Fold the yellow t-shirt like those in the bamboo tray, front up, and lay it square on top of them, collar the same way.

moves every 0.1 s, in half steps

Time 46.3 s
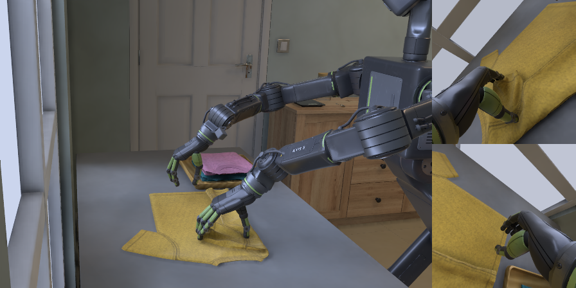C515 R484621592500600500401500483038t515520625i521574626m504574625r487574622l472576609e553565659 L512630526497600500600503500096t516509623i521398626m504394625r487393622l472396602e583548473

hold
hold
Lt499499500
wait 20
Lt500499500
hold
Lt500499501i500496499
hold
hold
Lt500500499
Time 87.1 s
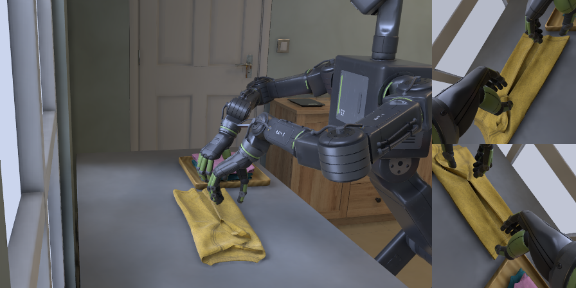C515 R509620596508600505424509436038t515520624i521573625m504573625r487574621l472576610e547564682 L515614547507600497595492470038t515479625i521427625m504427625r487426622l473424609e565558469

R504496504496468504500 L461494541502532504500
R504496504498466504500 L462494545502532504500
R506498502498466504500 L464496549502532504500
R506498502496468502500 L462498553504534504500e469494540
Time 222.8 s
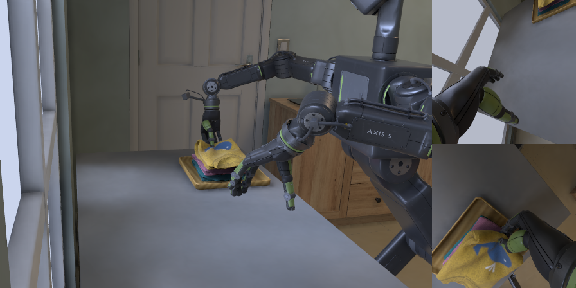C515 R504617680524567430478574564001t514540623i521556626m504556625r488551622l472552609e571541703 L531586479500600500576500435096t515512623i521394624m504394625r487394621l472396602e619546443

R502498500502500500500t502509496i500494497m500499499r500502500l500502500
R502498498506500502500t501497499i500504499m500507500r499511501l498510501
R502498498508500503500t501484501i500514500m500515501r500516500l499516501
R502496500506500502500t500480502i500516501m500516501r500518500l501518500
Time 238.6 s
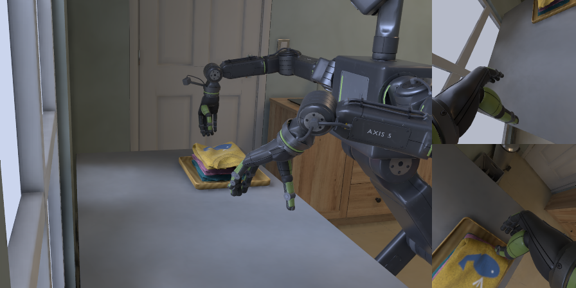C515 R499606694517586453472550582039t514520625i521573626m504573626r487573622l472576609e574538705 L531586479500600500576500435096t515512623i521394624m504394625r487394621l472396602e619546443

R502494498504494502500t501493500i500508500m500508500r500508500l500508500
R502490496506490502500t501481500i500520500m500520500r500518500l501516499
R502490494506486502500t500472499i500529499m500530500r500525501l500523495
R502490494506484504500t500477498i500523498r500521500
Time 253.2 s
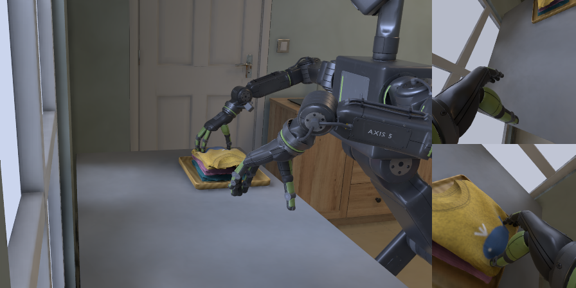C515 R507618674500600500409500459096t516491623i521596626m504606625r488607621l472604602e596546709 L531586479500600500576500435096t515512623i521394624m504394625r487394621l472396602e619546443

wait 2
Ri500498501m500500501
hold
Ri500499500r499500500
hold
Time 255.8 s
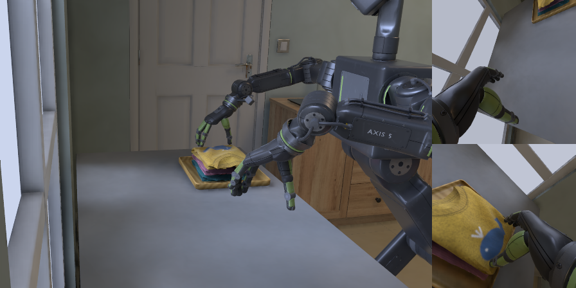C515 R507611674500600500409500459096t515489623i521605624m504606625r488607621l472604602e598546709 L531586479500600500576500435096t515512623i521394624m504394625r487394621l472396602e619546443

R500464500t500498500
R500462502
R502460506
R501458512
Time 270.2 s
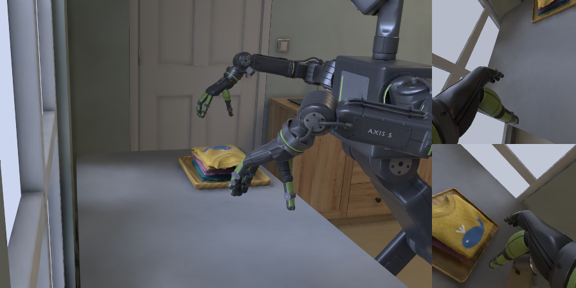C515 R507587686500600500409500460096t515487623i521606624m504606625r488607621l472604602e602548709 L531586479500600500576500435096t515512623i521394624m504394625r487394621l472396602e619545443

R514476521
R516472525
R520468528
R522464530500498500500
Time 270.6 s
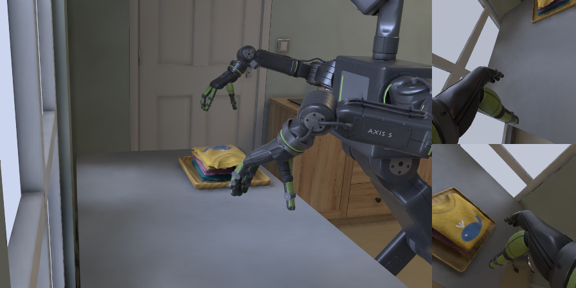C515 R511581692500600500409500459096t515487623i521606624m504606625r488607621l472604602e605549709 L531586479500600500576500435096t515512623i521394624m504394625r487394621l472396602e619545443

R520464532
R520464532
R520468530
R518470527
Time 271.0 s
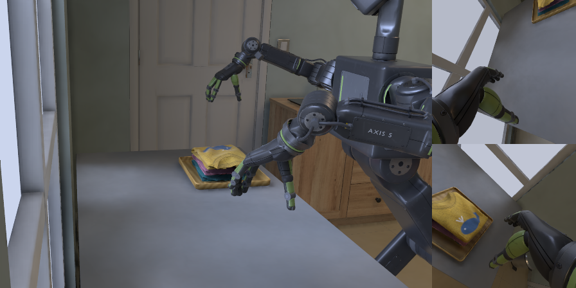C515 R515575698500600499409500459096t515487623i521606624m504606625r488607621l472604602e607550709 L531586479500600500576500435096t515512623i521394624m504394625r487394621l472396602e619545443

R514474521
R511478517
R507488509
hold
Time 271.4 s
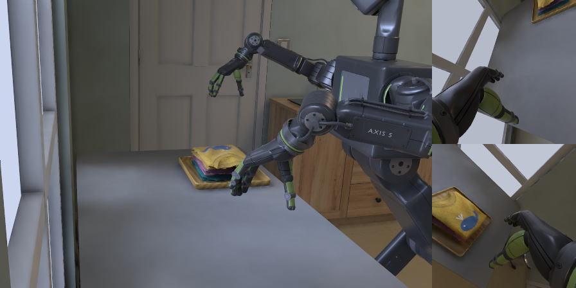C515 R517571702500600499409500459096t515487623i521606624m504606625r488607621l472604602e607550709 L531586479500600500576500435096t515512623i521394624m504394625r487394621l472396602e619545443

hold
hold
hold
R500498500
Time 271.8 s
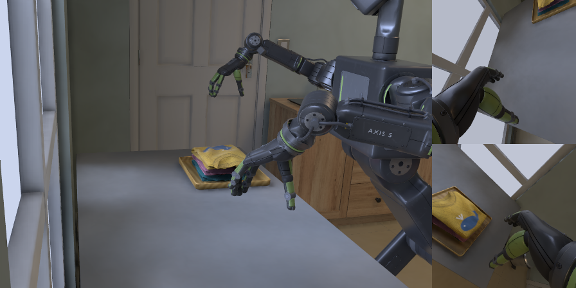C515 R517571701500600500409500459096t515487623i521606624m504606625r488607621l472604602e607550709 L531586479500600500576500435096t515512623i521394624m504394625r487394621l472396602e619545443

hold
hold
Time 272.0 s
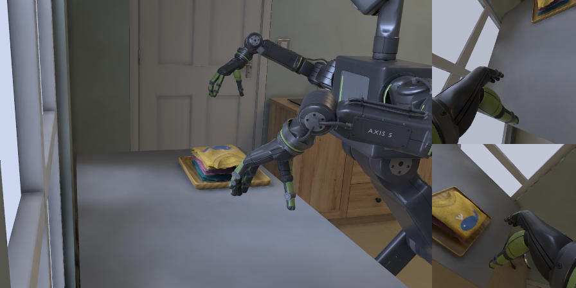C515 R517571702500600499409500459096t515487623i521606624m504606625r488607621l472604602e607550709 L531586479500600500576500435096t515512623i521394624m504394625r487394621l472396602e619545443

hold
hold
hold
hold
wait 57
done
